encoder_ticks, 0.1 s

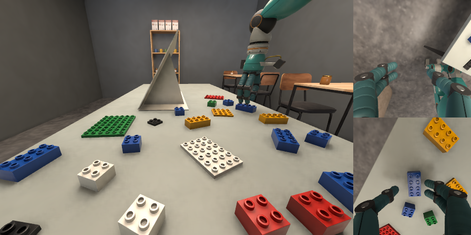R joints -18 131 21 85 127 -60 -100, 502 -483 47, 0 -1 -100, -27 96 0, 53, tips 0 -37 145, 12 33 147, -12 33 147. L joints 136 125 -83 131 -66 101 -52, 331 391 195, 0 0 -100, 0 -100 0, 60, tips 0 39 145, 12 -38 147, -12 -38 147. Torso joints 309. Base. Camera 171 -39 150, 85 -39 -35, -42 -91 0
1847,3542,2283,3016,3490,1366,909,53,0,-37,145,12,33,147,-12,33,147,3598,3466,1108,3544,1294,3192,1456,60,0,39,145,12,-38,147,-12,-38,147,309,0,0,2048

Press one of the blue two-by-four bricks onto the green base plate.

1831,3548,2287,3026,3489,1385,912,44,0,-32,145,12,28,147,-12,28,147,3598,3466,1108,3544,1294,3192,1456,60,0,39,145,12,-39,147,-12,-39,147,309,0,0,2048
